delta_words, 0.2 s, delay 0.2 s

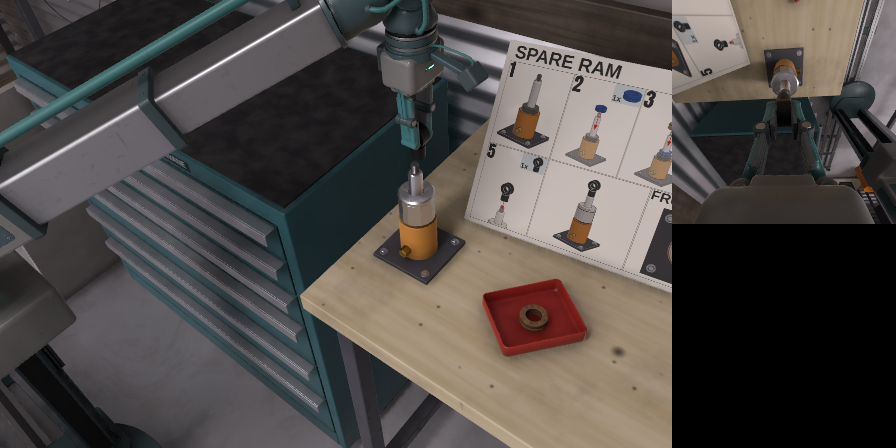R 44 520 691, 0 100 0, -68 0 -73, 16. Base. Camera 1646, -9 70 71, 99 13 0

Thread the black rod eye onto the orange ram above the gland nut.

R left 6 down 9 away 3 ccw 2 close 16 B500500500
